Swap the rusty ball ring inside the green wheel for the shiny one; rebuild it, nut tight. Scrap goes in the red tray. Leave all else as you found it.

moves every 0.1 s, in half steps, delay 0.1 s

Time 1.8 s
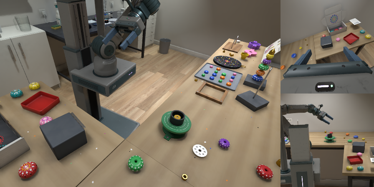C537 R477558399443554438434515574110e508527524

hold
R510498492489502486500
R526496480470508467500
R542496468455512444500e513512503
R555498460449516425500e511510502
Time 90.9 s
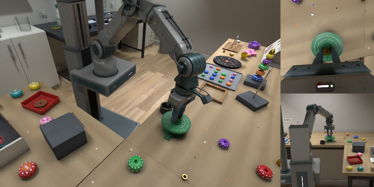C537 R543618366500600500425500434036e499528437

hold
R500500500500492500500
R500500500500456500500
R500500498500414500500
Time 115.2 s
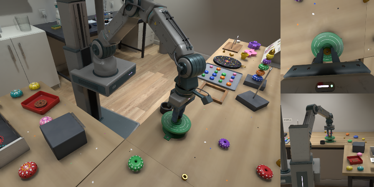C537 R543618366500600500426500432025e500528437

hold
R500500500500500500520
hold
hold
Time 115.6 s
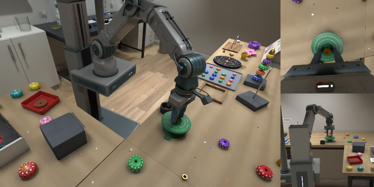C537 R543618366500600500426500433044e500528437

hold
R500496502
R497472505
R496450511497498497500
R494452518493484485500
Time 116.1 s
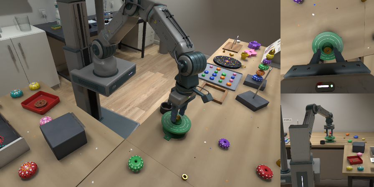C537 R543615367500600500426500433044e500527438

R494474528490468472535
R491490535487460466500
R492496539486458464500
R493498542486458464500e418458518
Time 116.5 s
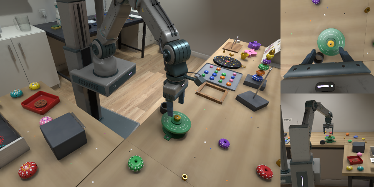C537 R542610373520598494443507418079e489517444

R491498543486458462500
R489496543486458462500
R489496545484456465500
R491498543484456465500
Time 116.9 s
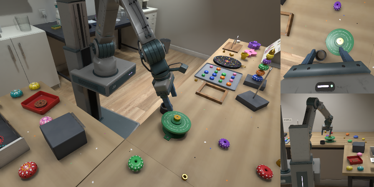C537 R540609382547588495471510405079e473510447

R490500541486458464500
R492508537486458464500
R495518534487462468500
R495536526491476479500
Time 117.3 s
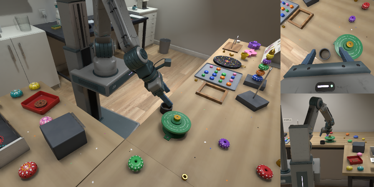C537 R538610390568574504502503400079e462509445

R494548520
R496536511
R499514504500498500500
hold
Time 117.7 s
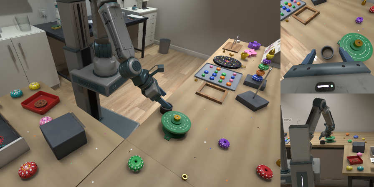C537 R537617393572569507509500400079e459512439

hold
R506522501
R513542503
R517554504
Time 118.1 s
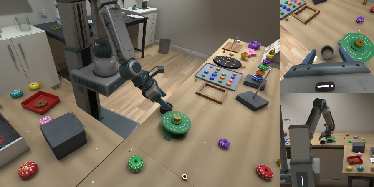C537 R538620393572569507510500400079e460512437

R515550505
R509540504
R504528501
R500514500
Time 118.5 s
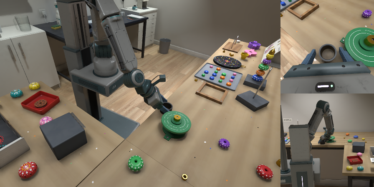C537 R540629394572569507510500400079e461518430

hold
hold
R500500500500500500460
R500500500500500500460
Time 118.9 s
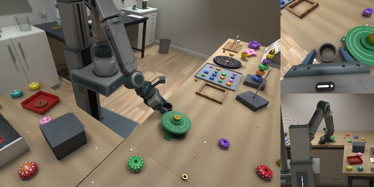C537 R540630394572569507510500400079e461519428

R500500500500500500460
R500500500500500500490
R500500500500500500490
R500500500500500500490
hold
R500498500
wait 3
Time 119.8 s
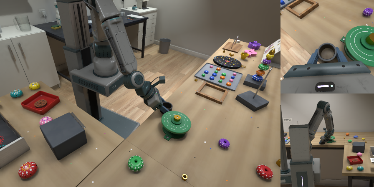C537 R540630394572569507510500400054e461519428

R500472500
R500442498
R502414489
R506408472500502500500
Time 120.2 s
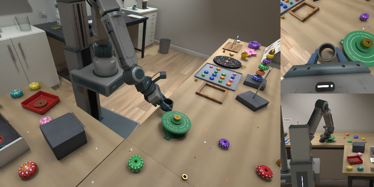C537 R540623394572569507510500400054e461516433

R512418442500512500500
R515440417500524500500
R519466400500528498500
R518488396500528498500e510524463
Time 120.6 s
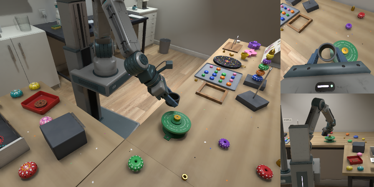C537 R543608381572570500499500400054e463511440

R515514419500522498500e509528457
R509530449500514500500e506524462
R504526479e503516477
R500510492
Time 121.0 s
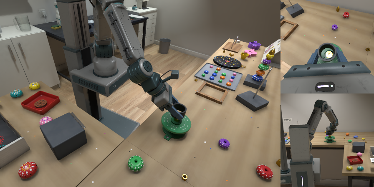C537 R546611366571569490486501401054e465516432

hold
hold
R500508500
R500518500
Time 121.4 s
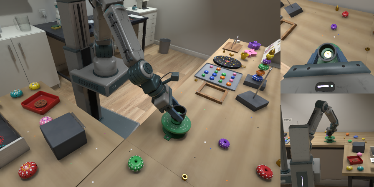C537 R546611366571569490486500401054e465517431

R500524500
R500524500
R500524500
R500524500
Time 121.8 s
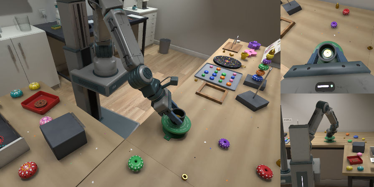C537 R546616366571569490486500401054e465519429

R500516500
hold
hold
R500504500500500500530
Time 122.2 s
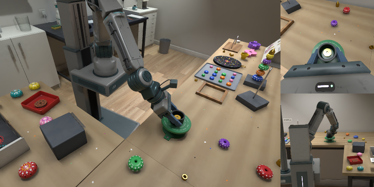C537 R546618366571569490486500401054e465520427

hold
hold
hold
R500496500
R500478500
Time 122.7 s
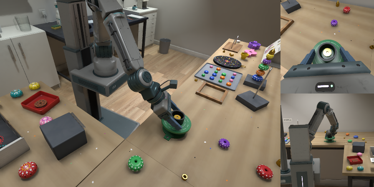C537 R546619366571569490486500401084e465520427

R498454500
R492430502
R483416506
R467416507
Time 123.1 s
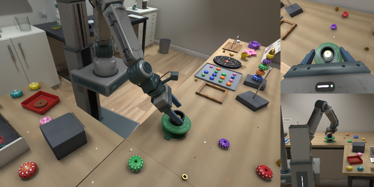C537 R545608366571569490486500401084e465517432

R455424508500500500526
R454442506
R464458506
R480478504
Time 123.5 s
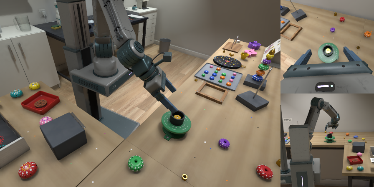C537 R537594367571569490486500401110e461510442

hold
hold
R500502500
hold
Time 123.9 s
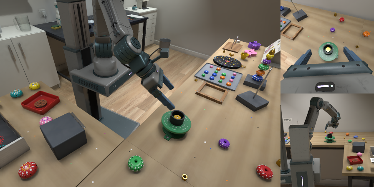C537 R535592368571569490486500401110e460509444

hold
hold
hold
hold
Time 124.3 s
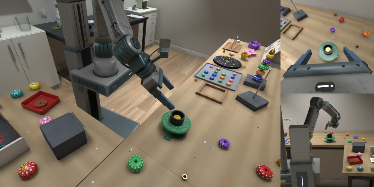C537 R535592368571569490486500401110e460509444

hold
hold
hold
hold
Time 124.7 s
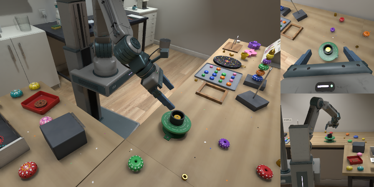C537 R535593368571569490486500401110e460509444

done
